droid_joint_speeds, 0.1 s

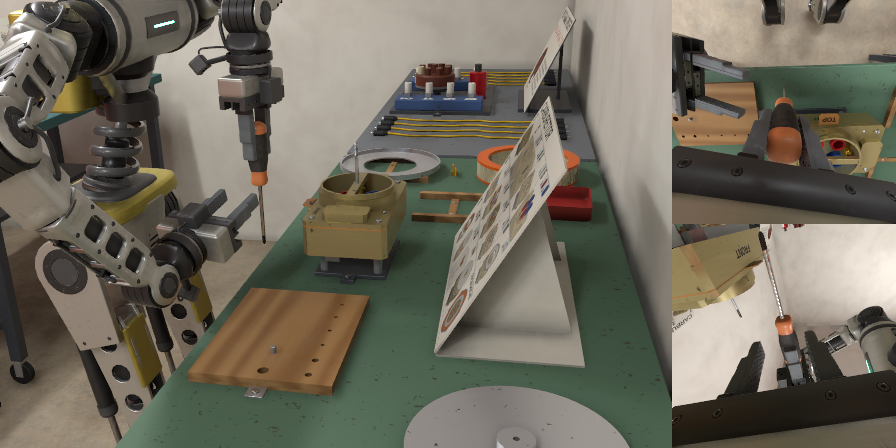R joints 59 70 -125 111 -147 -65 5, 271 -146 156, 24 94 25, -97 25 -1, 48. L joints 123 -5 -111 106 -61 61 83, 286 -78 219, 0 0 -100, 25 97 0, 29. Torso joints 471. Base. Camera 693 -1163 529, -24 90 -36, 97 24 -4

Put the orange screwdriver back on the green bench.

[-0.14, -0.37, 0.18, -0.03, 0.26, -0.08, -0.18, 0.56, 0.00, 0.00, 0.00, 0.00, 0.00, 0.00, 0.00, 0.87, 0.000, 0.000, 0.000, 0.00]
